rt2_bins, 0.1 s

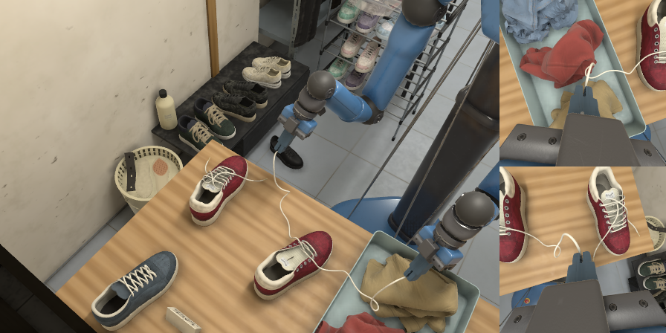R 503 -242 1054, 49 -4 -87, 22 -96 17, 3. L 478 247 1051, 50 3 -87, -20 -97 -15, 3. Base. Camera 1045 342 2039, -35 -47 -81, -82 57 2

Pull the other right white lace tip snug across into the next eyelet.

0 129 143 121 146 135 102 255 125 113 115 105 139 146 255 128 128 128
